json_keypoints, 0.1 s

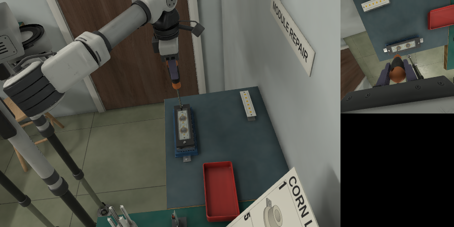R 597 -213 238, 0 0 -100, -44 -90 0, 33. Camera 358 -880 759, 20 69 -70, 89 -43 -16
{"arm": {"points": [597.3, -213.0, 357.5, 609.0, -188.7, 237.6, 585.7, -236.6, 237.5]}}

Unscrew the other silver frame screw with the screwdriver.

{"arm": {"points": [605.2, -194.8, 358.5, 623.1, -181.9, 238.5, 587.6, -207.1, 238.4]}}
